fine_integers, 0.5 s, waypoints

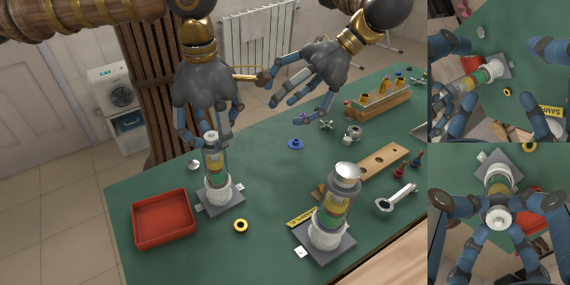R 721 9 233, 0 0 -100, 18 -98 0, 41, tips 0 -31 179, 30 0 179, 0 30 179, -31 0 178. L 642 230 209, -22 -64 -74, -50 72 -48, 100, tips 0 60 179, 60 0 179, 0 -59 179, -59 0 179. Base. Camera 1146 -83 601, -73 16 -67, 30 95 -10
72079,872,23276,-31240,-2897,27,4131,0,-3068,17875,3028,9,17860,-11,3023,17904,-3064,18,17842,64190,23034,20856,5973,-25479,8616,9980,0,6008,17874,5965,5,17893,-1,-5932,17916,-5949,5,17910,0,0,0

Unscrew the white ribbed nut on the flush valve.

72070,854,23216,-31217,3361,69,4200,0,-3076,17874,3007,16,17894,-9,3113,17899,-3058,-63,17880,64175,23017,20830,5973,-25487,8610,10026,0,5990,17872,6005,6,17919,0,-5968,17923,-5987,4,17916,-1,-3,-2
